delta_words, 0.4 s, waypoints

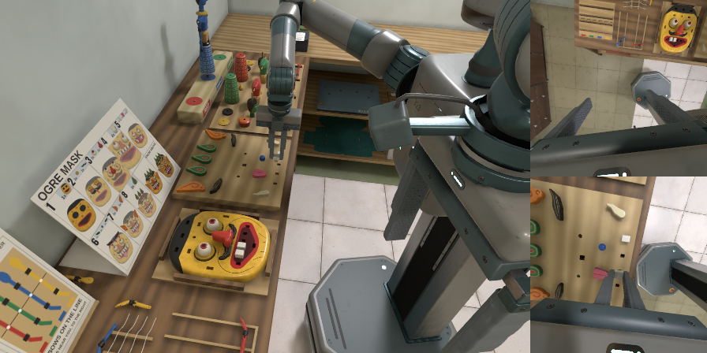R 52 722 879, 0 100 0, 99 0 -14, 21. L 168 326 190, 0 100 0, -11 0 99, 128. Base. Camera 795, 1 68 73, 100 -2 0

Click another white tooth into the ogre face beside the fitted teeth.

R left 54 up 26 near 167 tipaway 0 close 10 L left 1 down 1 near 1 tipaway 0 B500500500
